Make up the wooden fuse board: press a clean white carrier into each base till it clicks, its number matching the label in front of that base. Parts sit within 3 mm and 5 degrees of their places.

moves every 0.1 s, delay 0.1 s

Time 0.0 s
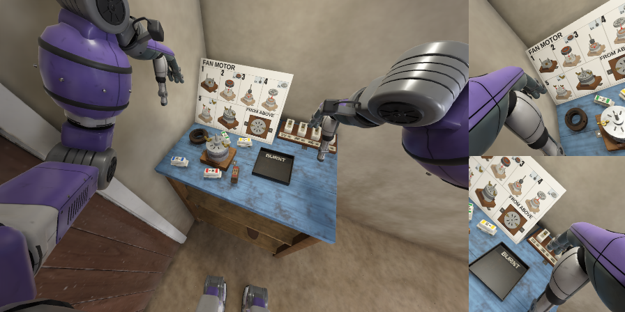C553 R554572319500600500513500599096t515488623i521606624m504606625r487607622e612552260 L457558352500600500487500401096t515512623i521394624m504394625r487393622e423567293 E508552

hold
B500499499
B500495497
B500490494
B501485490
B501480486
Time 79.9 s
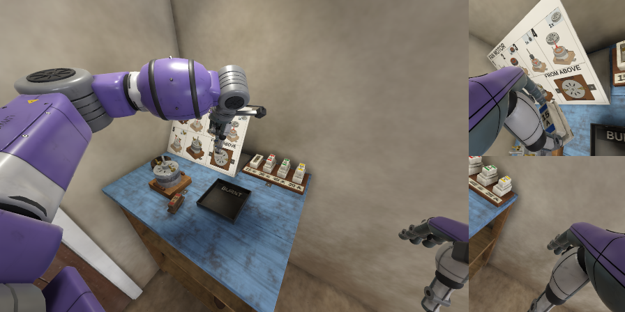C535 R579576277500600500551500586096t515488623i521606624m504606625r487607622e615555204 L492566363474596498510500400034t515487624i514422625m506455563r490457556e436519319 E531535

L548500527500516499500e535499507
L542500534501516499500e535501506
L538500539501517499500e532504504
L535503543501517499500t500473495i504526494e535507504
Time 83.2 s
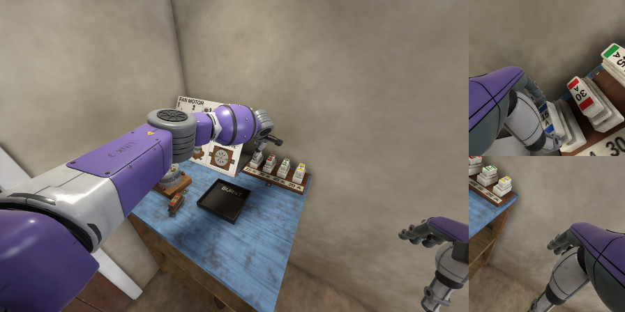C535 R579576277500600500551500586096t515488623i521606624m504606625r487607622e615555204 L527599397478597513453501412034t514487624i516422625m506455563r490457556e468539323 E531535

L499510500
L499507499
L499505500
L499503500
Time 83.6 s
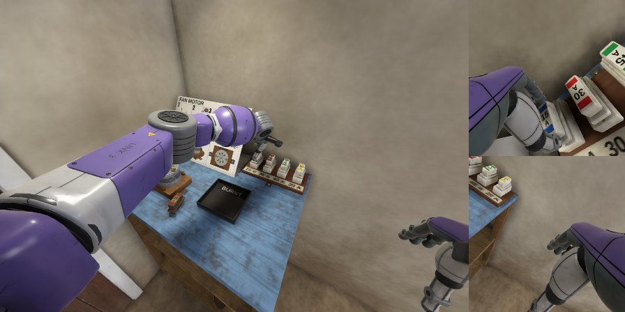C535 R579576277500600500551500586096t515488623i521606624m504606625r487607622e615555204 L527599396478597513453501412034t514487624i516422625m506455563r490457556e468539323 E531535

L499500499
L499498499
L500498499
L500498499
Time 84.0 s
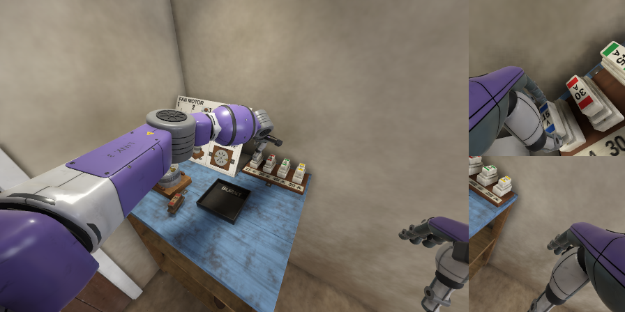C535 R579576277500600500551500586096t515488623i521606624m504606625r487607622e615555204 L526599396478597512453500412034t515487624i516422625m506455563r490457556e467538322 E531535

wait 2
Lt502486498i500513498
Lt499500500i500501500
Lt500501500i500499500
Lt500502500i500499500
Lt500502500i500499500
Lt500503500i500498500
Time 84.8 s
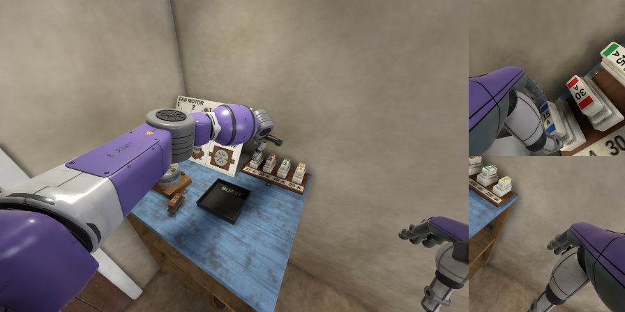C535 R579576277500600500551500586096t515488623i521606624m504606625r487607622e615555204 L526599396478597512453500412037t515489624i516419626m506455563r490457556e467538322 E531535

Lt500507500i500492500m500501504r500502504
Lt500508500i499490500m500502507r500501505
Lt500506500i499493500m500502507r500501505
Lt500502500m500501507r500501505
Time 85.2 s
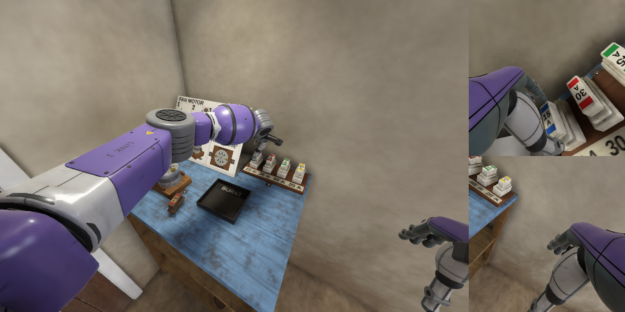C535 R579576277500600500551500586096t515488623i521606624m504606625r487607622e615555204 L526598396478597512453500412047t515496624i516411626m506456568r490458560e467538322 E531535

L500494500m500500505r500501505
L500483500r500501504
L499468498r500501502
L497457495e489476501
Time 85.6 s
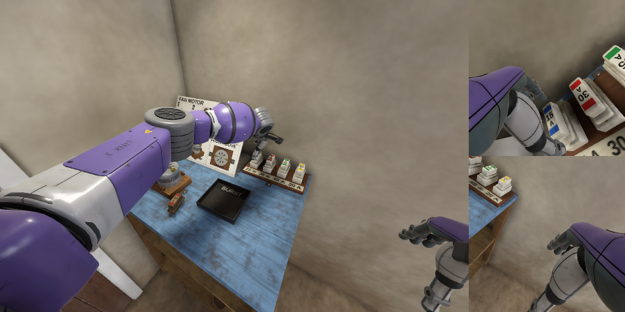C535 R579576277500600500551500586096t515488623i521606624m504606625r487607622e615555204 L526594396478597512453500412049t515497624i515410626m506457574r490459565e466535323 E531535

L491454486e478472501
L484459474
L478471463
L474484457
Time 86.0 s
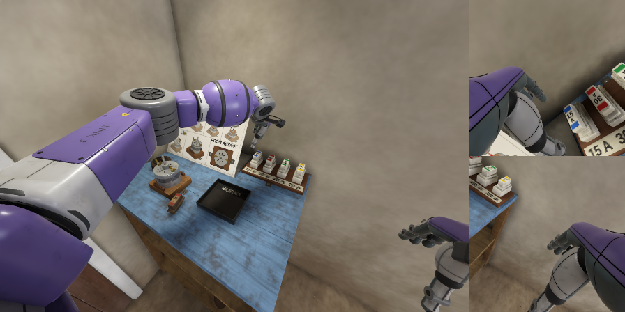C535 R579576277500600500551500586096t515488623i521606624m504606625r487607622e615555204 L522576388478597513453501412049t515497624i515410626m506457574r490460566e453526323 E531535

L476494461
L482499469e472496496
L489500481e484496495
L495501491
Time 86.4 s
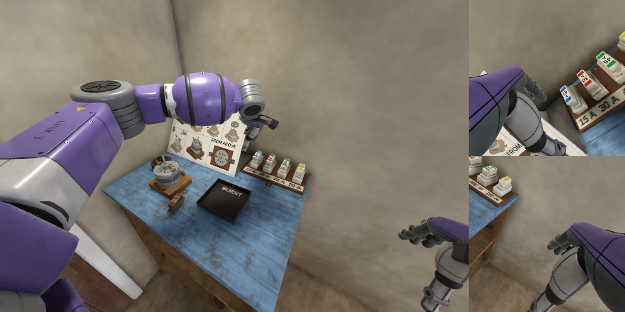C535 R579576277500600500551500586096t515488623i521606624m504606625r487607622e615555204 L513574373478597513453501412049t515497624i515410626m506457574r490460566e440524321 E531535

hold
hold
hold
hold
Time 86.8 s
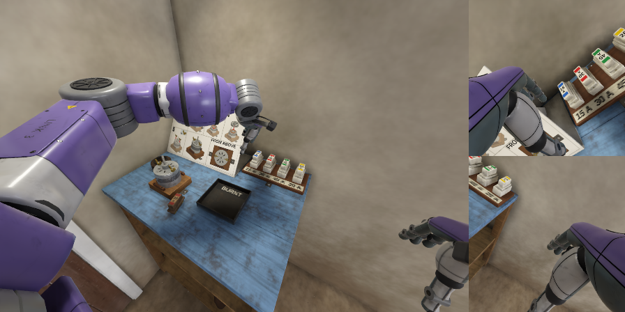C535 R579576277500600500551500586096t515488623i521606624m504606625r487607622e615555204 L512573372478597512453500412049t515497624i515410626m506457574r490460566e440523321 E531535

hold
hold
hold
hold
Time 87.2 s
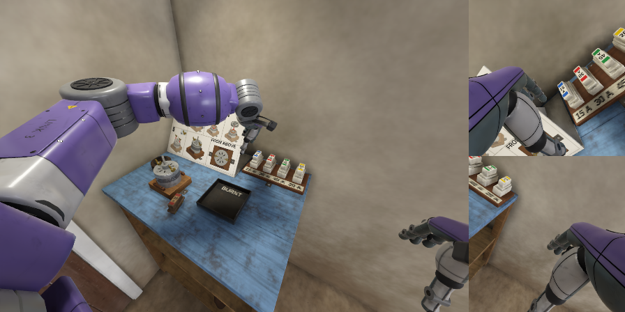C535 R579576277500600500551500586096t515488623i521606624m504606625r487607622e615555204 L512573372478597512453500412049t515497624i515410626m506457574r490460566e440523321 E531535

hold
hold
hold
hold
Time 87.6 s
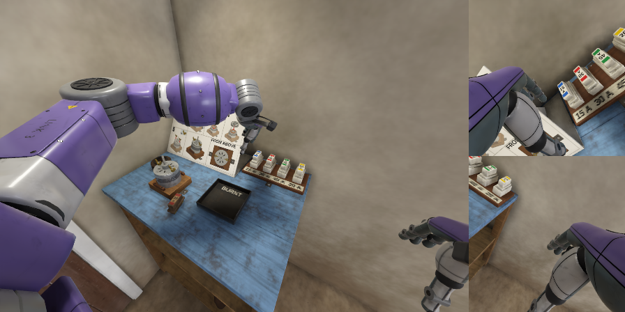C535 R579576277500600500551500586096t515488623i521606624m504606625r487607622e615555204 L512573372478597512453500412049t515497624i515410626m506457574r490460566e440523321 E531535

done
